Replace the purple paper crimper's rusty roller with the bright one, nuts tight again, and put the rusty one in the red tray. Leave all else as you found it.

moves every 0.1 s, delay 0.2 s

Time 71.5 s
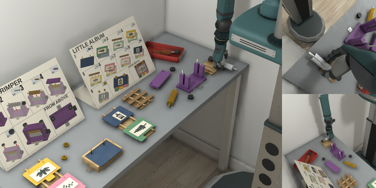C537 R603809725537577552446564445033t515523624i524571625m506570625e599663710

R503508504m500508502
Rt500505500i500496500m500507503
Rm500507503
Rt500505500i500496500
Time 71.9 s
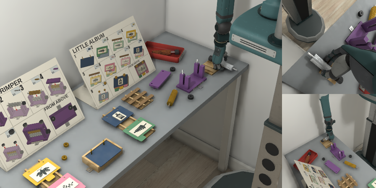C537 R603811725537577552445564445029t515523624i524571625m506562622e598664709

R506506505t500502500i500496500
Rt500499500i500496500
Ri500496500
Ri500496500
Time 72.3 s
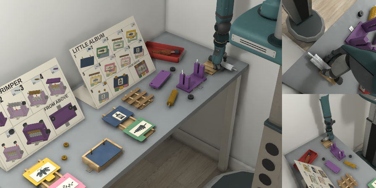C537 R603811725537577552446563445022t515526625i524565625m506561623e598664709

Ri500496500
Rt500506499i499499500m500503502
Rt500508498i499498499m500502501
hold
